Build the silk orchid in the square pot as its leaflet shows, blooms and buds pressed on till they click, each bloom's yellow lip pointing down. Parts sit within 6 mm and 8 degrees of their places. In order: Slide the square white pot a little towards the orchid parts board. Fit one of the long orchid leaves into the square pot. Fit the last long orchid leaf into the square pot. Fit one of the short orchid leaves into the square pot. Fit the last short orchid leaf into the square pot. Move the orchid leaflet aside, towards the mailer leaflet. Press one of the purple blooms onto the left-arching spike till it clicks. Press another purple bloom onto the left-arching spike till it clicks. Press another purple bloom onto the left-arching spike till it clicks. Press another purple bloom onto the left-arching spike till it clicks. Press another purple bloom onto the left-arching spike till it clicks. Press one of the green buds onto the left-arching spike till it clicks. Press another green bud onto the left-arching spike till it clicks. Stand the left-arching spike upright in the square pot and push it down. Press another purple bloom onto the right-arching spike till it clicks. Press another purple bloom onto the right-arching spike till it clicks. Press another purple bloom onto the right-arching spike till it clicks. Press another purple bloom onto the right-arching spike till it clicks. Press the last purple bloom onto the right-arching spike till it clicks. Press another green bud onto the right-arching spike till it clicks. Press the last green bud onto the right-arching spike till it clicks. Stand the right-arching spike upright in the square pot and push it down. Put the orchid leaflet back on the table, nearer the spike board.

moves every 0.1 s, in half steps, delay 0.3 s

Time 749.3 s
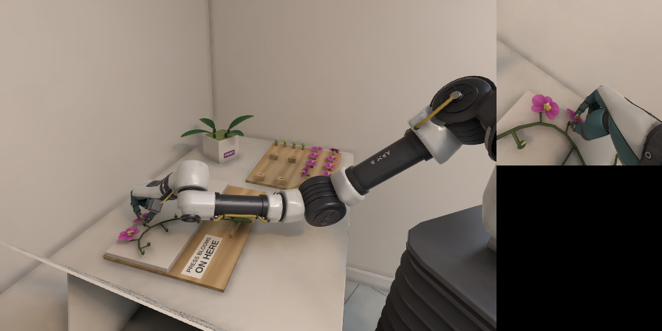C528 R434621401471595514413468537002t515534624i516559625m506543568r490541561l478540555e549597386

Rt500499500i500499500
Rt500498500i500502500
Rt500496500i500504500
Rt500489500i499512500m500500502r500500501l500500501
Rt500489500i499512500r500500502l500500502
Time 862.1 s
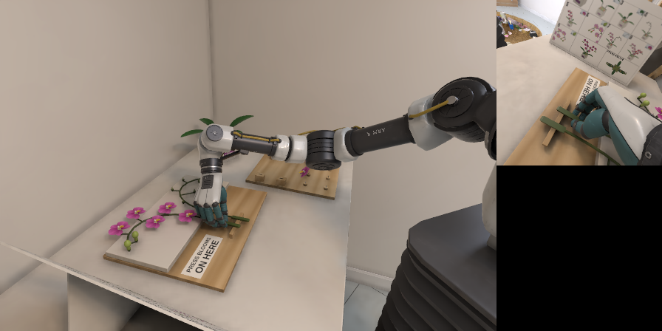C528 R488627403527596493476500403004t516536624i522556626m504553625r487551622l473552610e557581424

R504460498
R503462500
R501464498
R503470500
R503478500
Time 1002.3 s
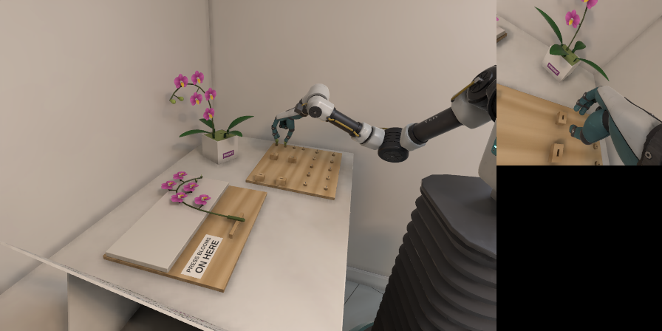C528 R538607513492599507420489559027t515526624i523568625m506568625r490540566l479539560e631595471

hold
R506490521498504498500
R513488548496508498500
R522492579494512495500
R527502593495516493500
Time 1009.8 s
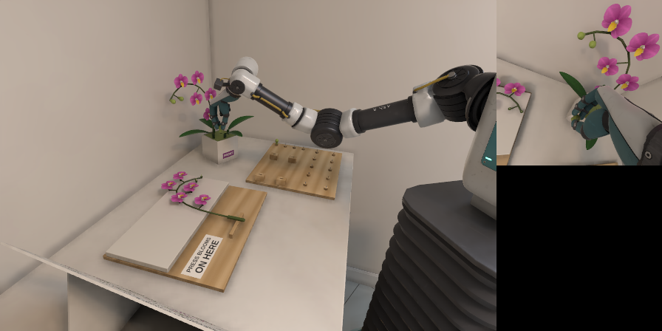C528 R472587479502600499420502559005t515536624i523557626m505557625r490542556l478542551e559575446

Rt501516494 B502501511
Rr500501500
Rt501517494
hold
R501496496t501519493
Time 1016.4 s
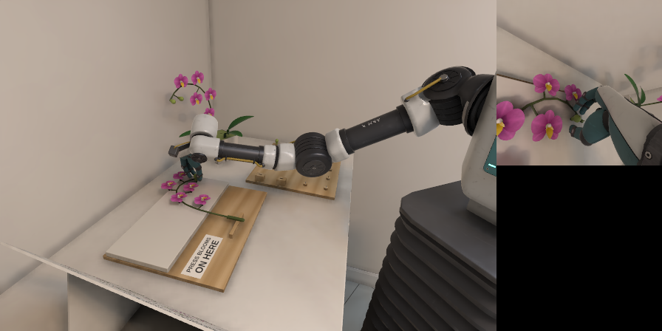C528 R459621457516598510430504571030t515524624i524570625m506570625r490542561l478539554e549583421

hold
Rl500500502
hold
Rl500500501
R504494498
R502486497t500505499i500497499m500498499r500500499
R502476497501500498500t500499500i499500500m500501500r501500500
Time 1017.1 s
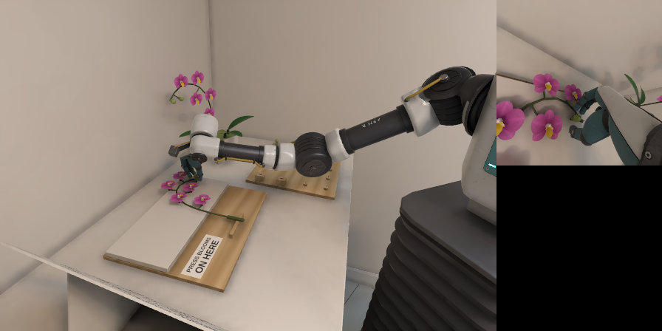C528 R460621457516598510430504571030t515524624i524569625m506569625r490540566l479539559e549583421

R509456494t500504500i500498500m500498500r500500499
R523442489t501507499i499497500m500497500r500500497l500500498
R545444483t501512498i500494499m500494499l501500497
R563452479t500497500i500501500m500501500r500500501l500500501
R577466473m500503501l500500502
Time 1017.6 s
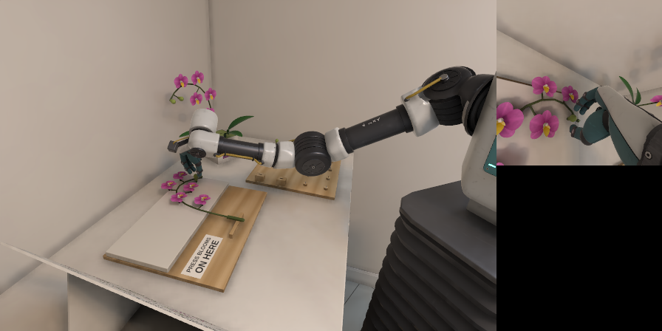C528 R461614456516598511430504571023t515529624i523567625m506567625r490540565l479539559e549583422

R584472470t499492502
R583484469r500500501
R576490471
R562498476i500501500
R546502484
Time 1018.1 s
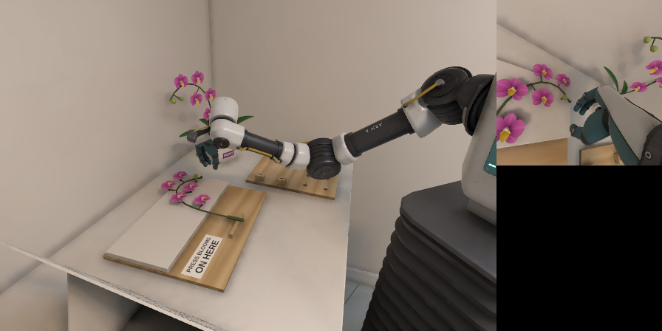C528 R478606450515598512429503571027t515526624i523568625m506568625r490540566l478539559e561592432

R526502492
R511500496
R504498498500500500500
hold
hold
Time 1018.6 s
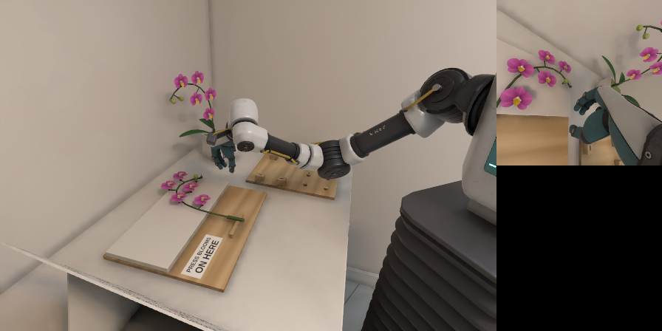C528 R488607447516598511429503571028t515525625i523569625m506568625r490540566l478539560e568594437

B498499498
B493495492
B485491483
B477486473
B470482465
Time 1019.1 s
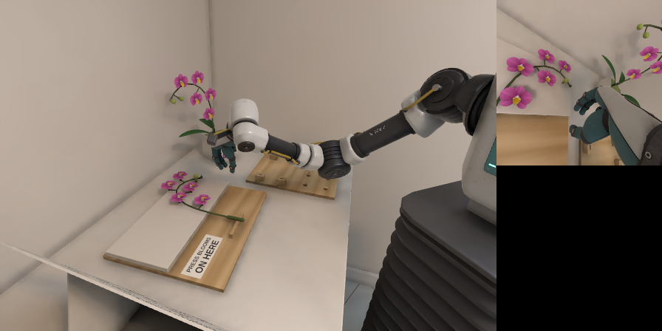C528 R490607450516598511430503572028t515526625i523569625m506568625r490540566l478539560e570594439

B464478459
R503496499 B460477456
B458476453
B457476451
B459477453
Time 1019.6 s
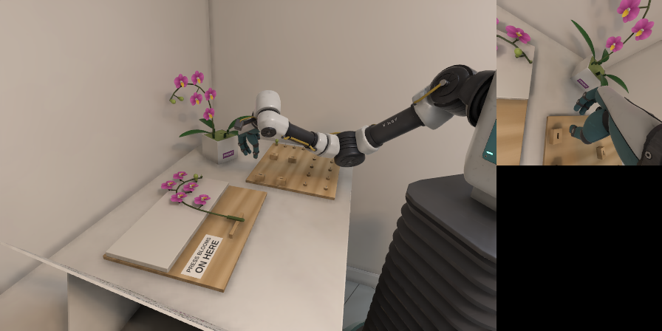C528 R514607482517598509440503580028t515526625i523569625m506568625r490540566l478539560e593594462

B463478457
B467480462
B474484470
B481488478
B489493486
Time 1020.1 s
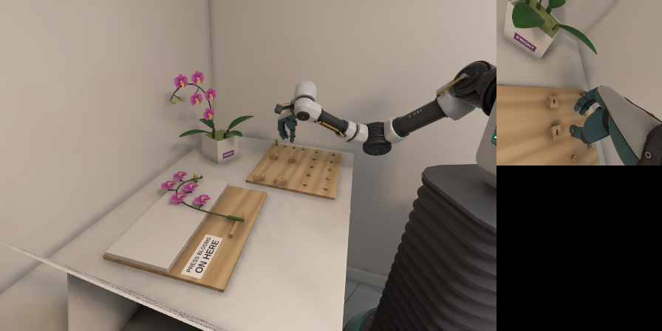C528 R554607521518598505455504589028t515526625i523569625m506568625r490540566l478539560e625594485

hold
hold
hold
hold
hold
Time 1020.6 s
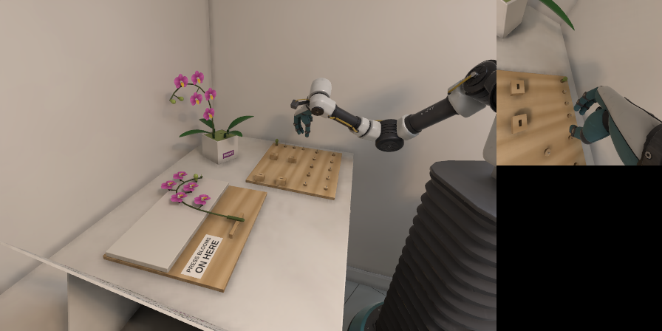C528 R562607527519598505458503591028t515526625i523569625m506568625r490540566l478539560e635595490

hold
hold
hold
R485492514499494504500
R467488534498488508500
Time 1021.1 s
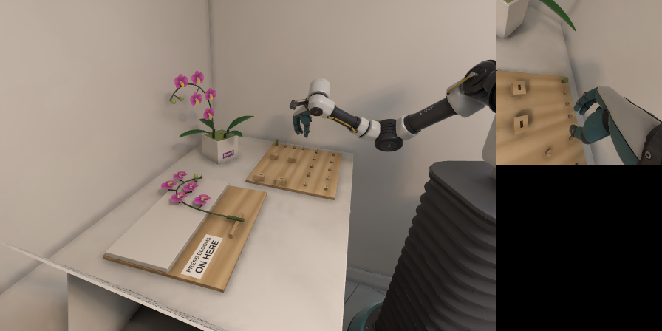C528 R562607527519598505458503591028t515526625i523569625m506568625r490540566l478539560e635594491

R446492555495480511500
R433502564494476515500
R427512570493474517500
R429520569494474519500
R439528559495478515500
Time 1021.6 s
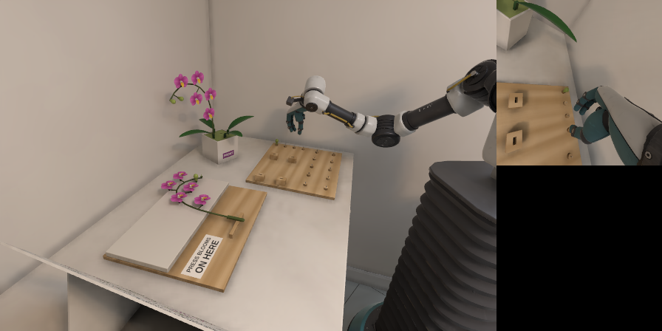C528 R552607536512599504447504585028t515526625i523569625m506568625r490540566l478539560e631589494

R455532545498482514500
R471532527499488510500
R485530514
R495518503
hold
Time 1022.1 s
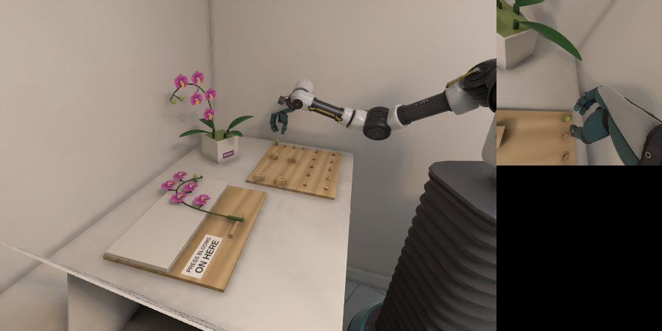C528 R538615550501600500434501575028t515526625i523569625m506568625r490540566l478539560e624584494

hold
hold
R505508497500498500500
R507520498
R509526498
R507524498
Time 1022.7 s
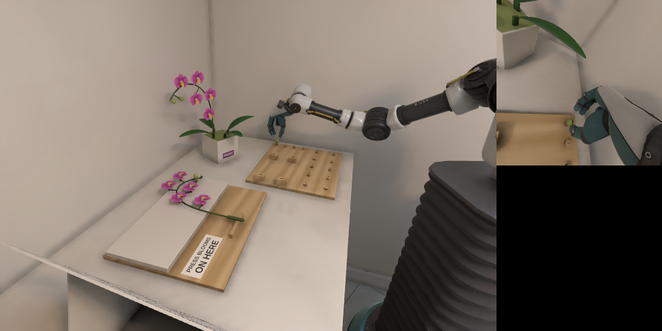C528 R537617550500600500433500574028t515526625i523569625m506568625r490540566l478539560e624584493

R505518497
R503512497
R501504496
hold
hold
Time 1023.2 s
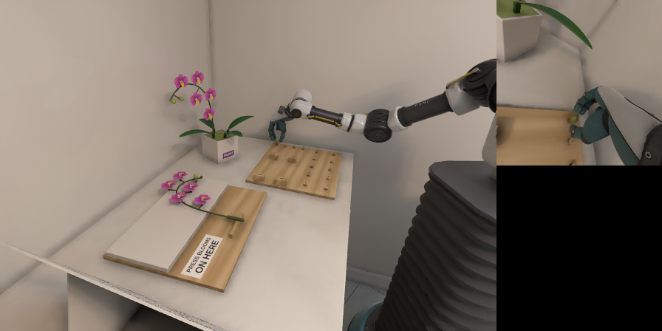C528 R538624550500600500432500574028t515526625i523569625m506568625r490540566l478539560e625586492

R502496499
hold
Rt500507500i500496501m500495500
hold
Ri500495500m500495500
Rt500506500i500493500m500495500
Rt500505500i500493500m500495500
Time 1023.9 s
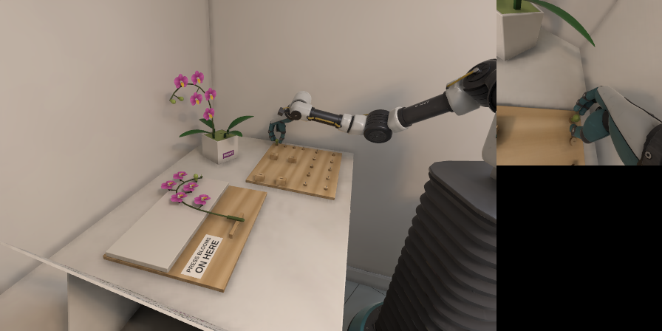C528 R538625550500600500432500574020t515530625i524566626m506565626r490540566l478539560e625586492

Rt500506500i500493500m500495500
Rt500501499i500494499m500499499
Rt501511496i499494498m500496498r500500499l501500499
Rt503521492i498491496m500492496r500500497l501500497
Rt503521492
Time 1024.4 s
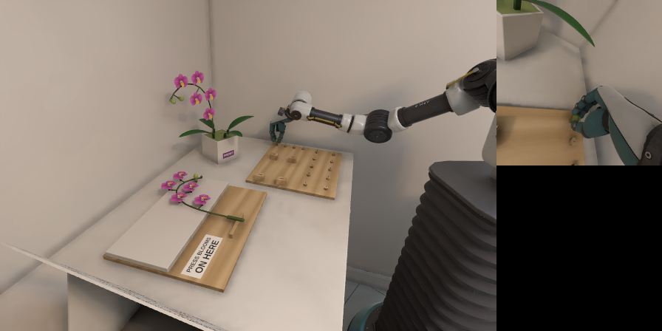C528 R538625550500600500432500574010t515534625i524558626m506560626r490540566l478539560e625586492

Rt503519493m499492496r500500497l501500497
Ri498490496r500500497l501500497
Rm499491496
Rt503519493r500500497l500500498
Rt503520493r500500497l500500498
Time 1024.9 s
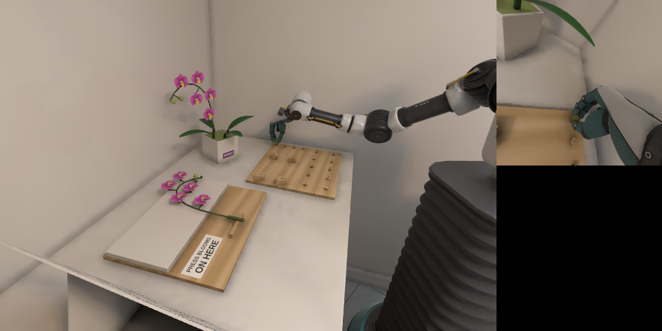C528 R538625550500600500432500574007t514537624i524558626m506559625r490540562l479539556e625586492

R503494497
R503488497
R502476499r499501499l500501499
R502452499
R503430497500502500500
R504408495500504500500t503520492i498489496r500501499l500501499
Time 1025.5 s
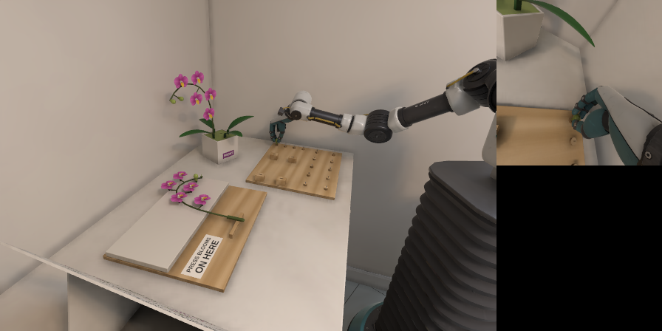C528 R538624550500600500432500574006t515537624i524558626m505559625r491540558l479539553e625586492

R502398492498508499500m500491496
R503394490498514499500t503521492m500490496r500501499l500501499
R503398488498518499500t503522491i497489495m500489495r500502499
R505410485499522498500t503523490i497488495
R505428483499522498500t504524490m500488494
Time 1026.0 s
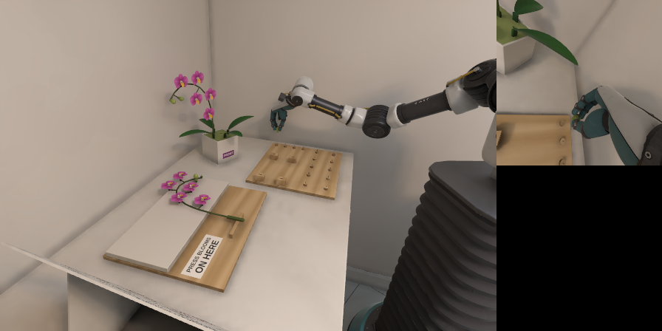C528 R538605549500600500435500576005t515538624i525557625m505559625r490541557l478541551e622580495

R503452484499518498500
R503470488501514498500i496488495
hold
R503492497500504500500
hold
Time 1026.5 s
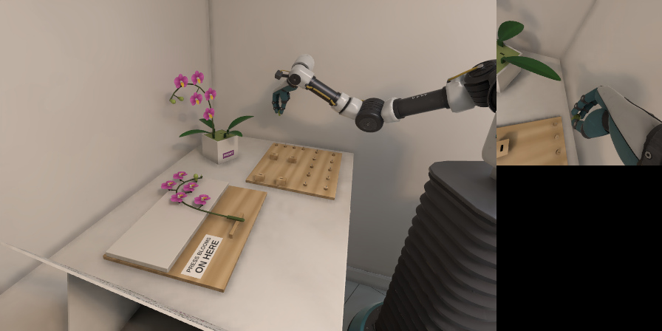C528 R539588546501600498449502586005t515538624i525557625m505559625r490543556l478541551e614575492

Rt502517494i498491497m501491496
Rt502516494
B501499503
B503497514
B507495528
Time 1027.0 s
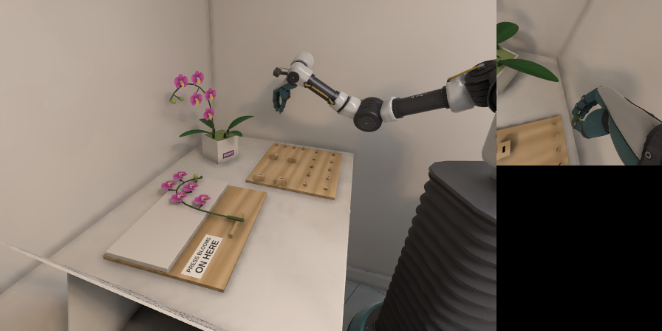C528 R539587546502600499451502587005t516538624i524558625m506559625r490543556l478541551e614575492

B511493543
B515491555
B517489565
B519488572
B520487576
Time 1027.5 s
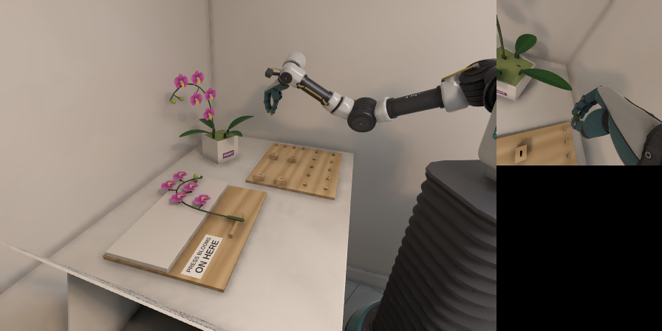C528 R522587535501600499443502582006t516538624i524557625m506559625r490543556l478541551e598575487

B520487574
B518488570
B517490564
Rt500517493 B514491552
B510493540
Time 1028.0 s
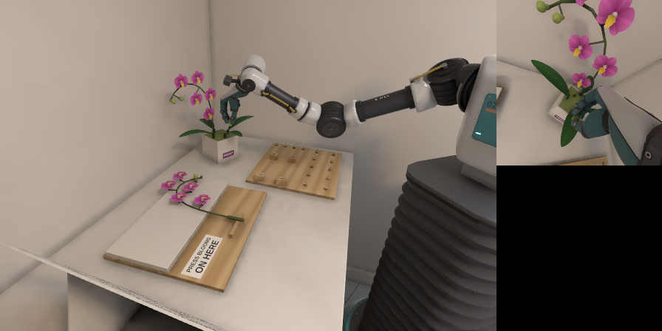C528 R480587496502600499424502565006t516538624i524557625m506559625r490543556l478541551e566575469

B506496525
hold
hold
hold
hold
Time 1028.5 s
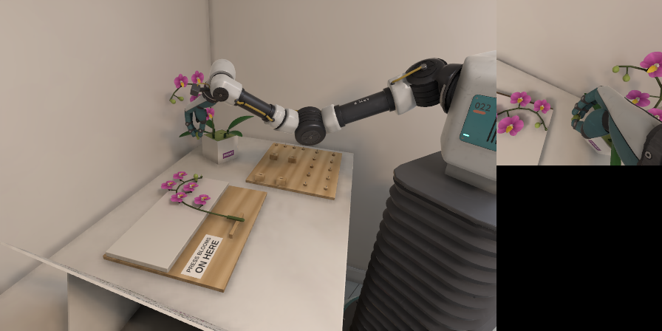C528 R461587469502600500415502552006t515537624i524557625m506559625r490543556l478541551e553575458

hold
hold
hold
hold
R507506493501510501500
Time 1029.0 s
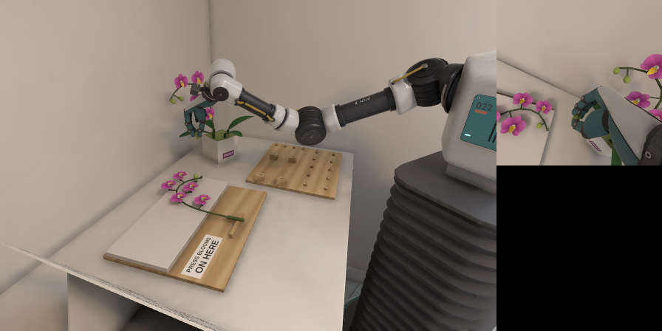C528 R461587469502600500415502552006t515537624i524557625m506559625r490543556l478541551e553575458

R509520486501520501500
R512552478500528503500
R512576478500530503500
R512590483501524501500t501518493i498490496
R509582489501516501500
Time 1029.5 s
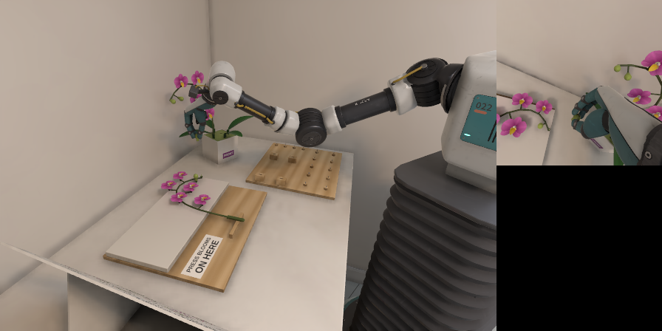C528 R462590468501600500420501560006t515537624i524557625m506559625r490543556l478541551e554578455

R506562494501508501500
R506544497
R504522499
Rt501519492m499490495
hold
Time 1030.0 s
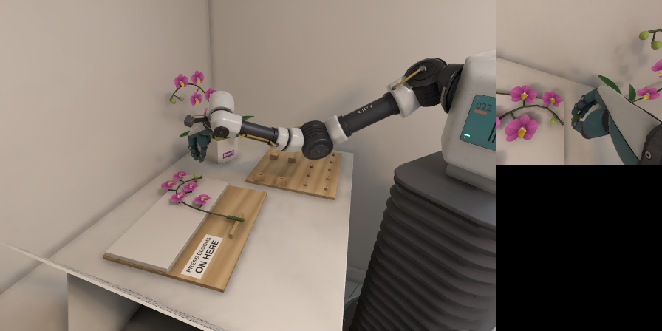C528 R463611465500600500430500571005t515537624i525557625m507559625r490543556l478541551e558586452

Rt502520492i497490496
R503496500t502521492m500489495
R503504500i497489496
R504520499503500503500
R506528497
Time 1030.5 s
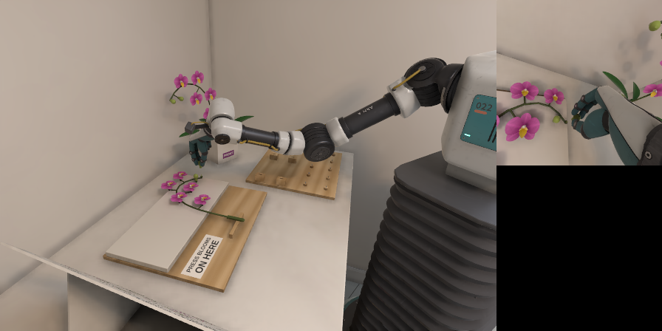C528 R463612465500600500430500571005t515538624i525557625m506559625r490543556l478541551e559586452

R506528497503500503500t502522491
R503516500i496488495
Rt502523490m499488494
hold
hold
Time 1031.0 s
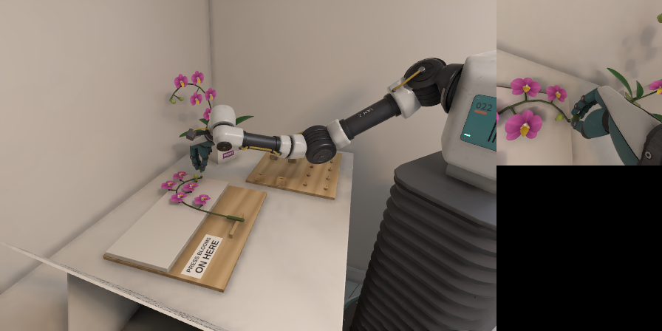C528 R464618464499600502430498571005t515538624i525557625m506559625r490543556l478541551e561589452

hold
R504496499t502520492i498489496m500489495
Rt501516494i498491497m500491496
R504502499
R503506500
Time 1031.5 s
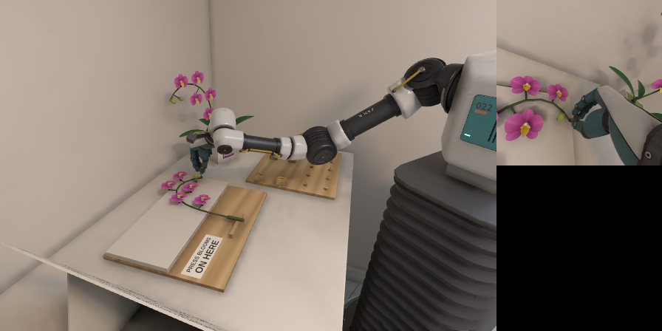C528 R464618464499600502430498571005t515538624i524557625m506559625r490543556l478541551e561589452

R503512500
R504514499t501518493i498490496
R504512499t502520492i497489495m500489495
Rt502522491i497488495m500488495
Rt502524490i497487495m500487494
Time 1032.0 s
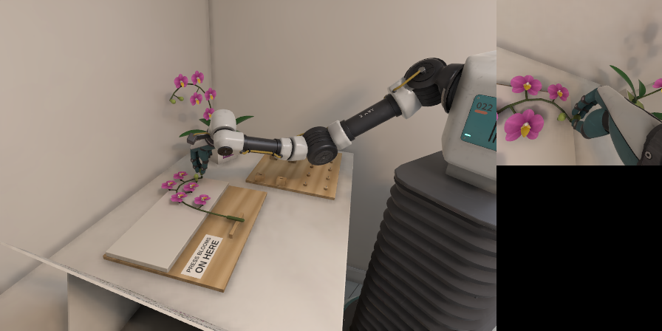C528 R464620465498600502430497571005t515538624i524557625m506559625r490543556l478541551e561589452

R504508499
hold
R504510499
R504516499
R504518499
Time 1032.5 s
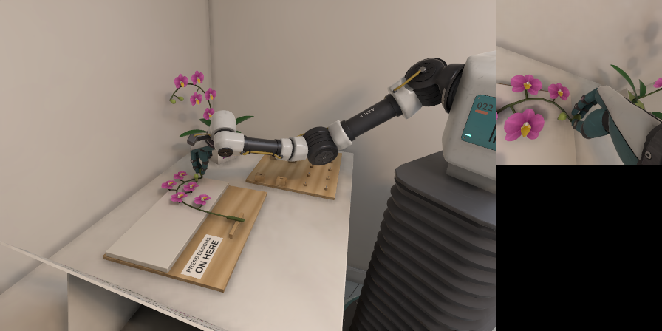C528 R464620465498600502430497571005t515538624i525556625m506559625r490543556l478541551e561589452

R504518499
R503508497
R504500499
R504496499
hold
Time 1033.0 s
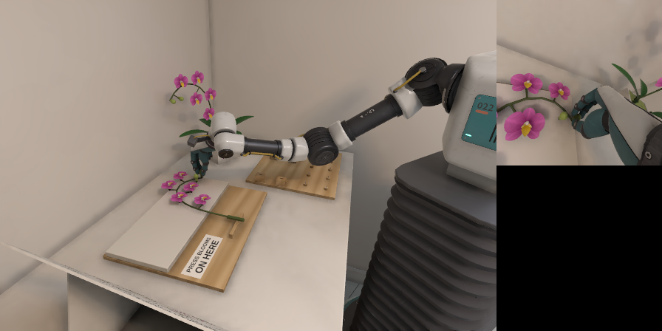C528 R464621465498600502430497571005t515538624i525556625m506559625r490543556l478541551e561590451

hold
Rt502518493i497491496m500491496
Rt500506498i499497499m500497499
Rt500499500i500501500m500501500
Rt500497500i500503500m500503500
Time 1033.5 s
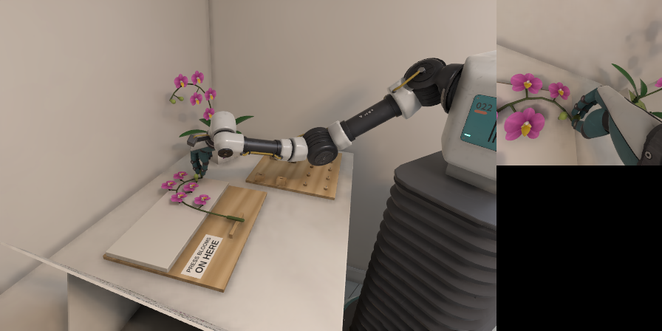C528 R464621464498600502430497571005t515538624i525556625m506559625r490543556l478541551e561590452

Rt500495500i500505500m500505500
Rt500488500i501512500m500512500r500500503l500500503
R501496499t500490500i499511500m500511500r500499504l500499503
Ri499506500m500504500r500498507l501498506
Rt500498500m500498500l500499503
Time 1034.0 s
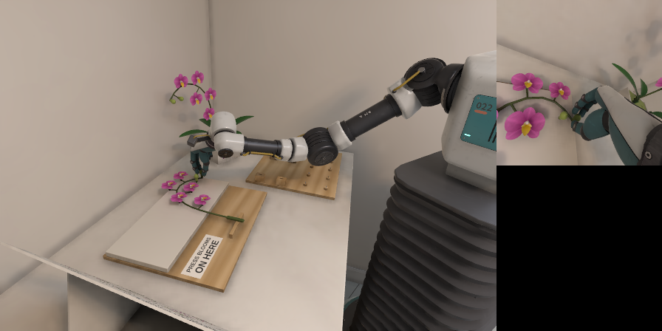C528 R464621464499600502430498571018t515531624i525563625m506566625r490543557l478541552e562590452

Rr500500503l500500503
R503494500r500500502l500500502
R503482500r500500502
R503470500
R503460500r500499501l501500501
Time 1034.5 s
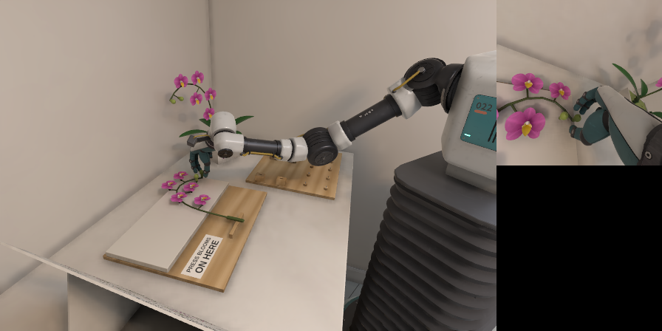C528 R464621464499600502430498571029t515525624i524569625m506569625r490541564l478540557e561590451

R504460499
R504466499
R501474499
R503484500
hold
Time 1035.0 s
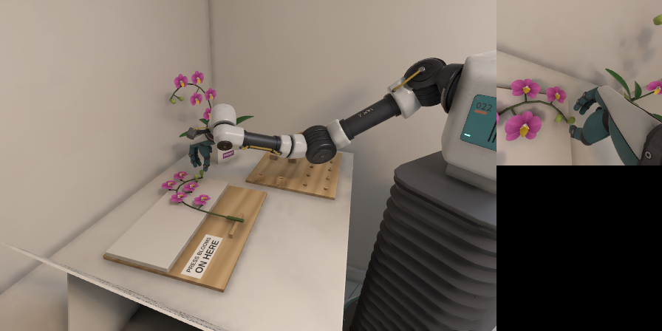C528 R464614464498600502430497571029t515525624i524569625m506569625r490540566l479540559e560588452

hold
Rl500499501
hold
Rt500499500i500501500
Rt500492501i500510502m500506501r500499505l500500501
Rt500479502i498520502m500518502r499502527l501498514
Rt500470500i497530499m499527502r497528550l499510538
Rt500472498i497526497m498529500r496561548l494542546
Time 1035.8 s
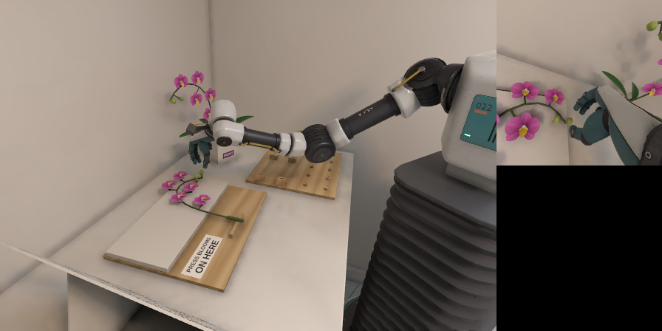C528 R464612464499600502430498571030t515524624i524570625m506569625r490540566l479539560e560587452

Rm498520498r499560527l492564527
Rt500492498r500534505
Rr501515498l499524494
Rl500509496
Rr500506499l500505497
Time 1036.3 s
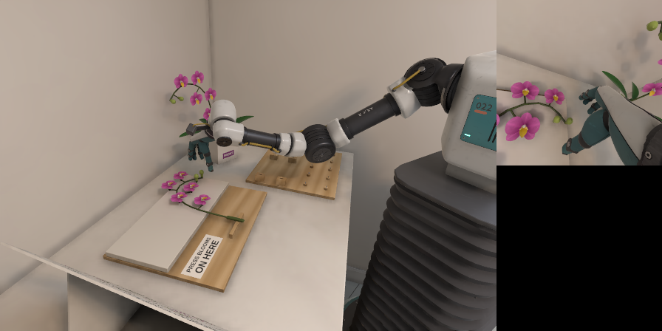C528 R464613464499600502430498571096t515490623i521605624m504604626r487597623l472588609e560587452

R504492493500496500500t500512501i500485501m500489500r500489500l500495503
R509486486499486499500m500488500r500488500
R514484478496476499500t500514501i500488500m500489500r500489500
R519484471494466497500t500512500i500489500m500488500r500489500l501489504
R522488465493462499500t500513500i500488500m500488500r500489500l500489502
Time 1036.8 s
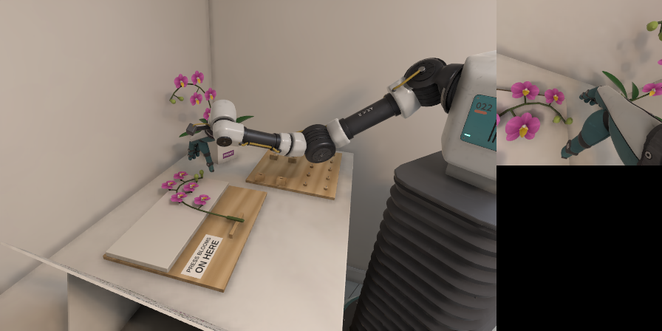C528 R464612464499600502429498570089t515494624i521596626m504600626r488599622l472600605e560588453

R522490462493460499500t500512500i500488500m500488500r500489500l500488501
R520494461493460499500t500511500i500488500m500488500r500489500l500491499
R519494462493460499500t500510500i500488500m500488500r500488500l500490500
R522494462493458499500t500509500i500489500m500487500r500488500l500488500
R522494462493458499500t500509500i500494500m500492500r500489500l500489500
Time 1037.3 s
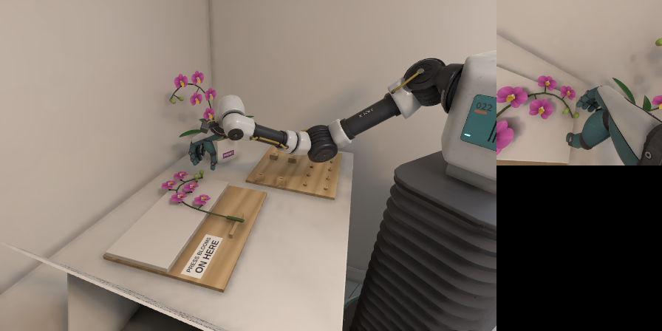C528 R468610456501600497411502546051t515513624i521578625m504581626r488582622l473582609e565591460

R522494462493460499500t500508500i500497500m500494500r500494500l500495500
R520496461492460497500t500504500r500496500l500498500
R522498462493460496500t500500499i500498500
R519498462494458497500t501504499i500497499m500497499
R520498461493458499500t500502500i501500500m500499500
